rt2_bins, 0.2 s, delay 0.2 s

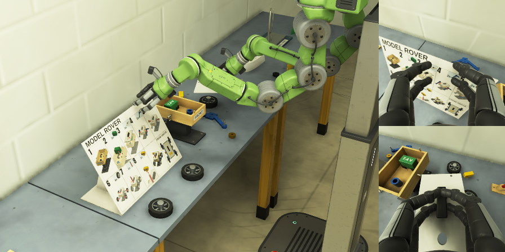R 549 -8 206, 65 23 -72, 35 -94 2, 0, tips 18 -7 142, 18 4 141, -18 15 146, -18 -16 146. L 613 473 308, 71 28 -64, 37 -93 0, 40, tips 18 29 146, 18 -28 146, -18 -28 146, -18 28 146. Base. Camera -431 1894 1293, 43 -73 -53, -86 -51 0

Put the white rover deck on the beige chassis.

0 145 161 135 131 121 105 233 128 122 130 128 136 131 128 137 132 128 119 131 128 128 128 128 128 128 173 128 128 128 128 128 128 128 128 128 128 128 128 128 128 128
